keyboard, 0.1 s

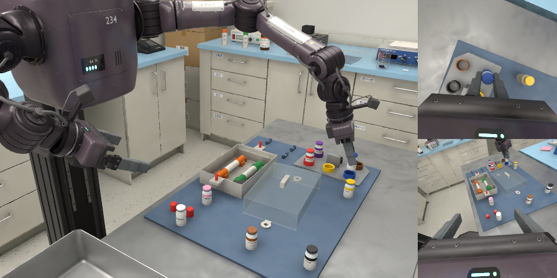R -162 348 671, 63 51 58, 62 11 -78, 110. L 403 497 927, 35 93 -12, -33 0 -94, 23. Base. Camera 1420, 0 43 90, 100 0 0

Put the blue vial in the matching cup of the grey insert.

L> f2 x4
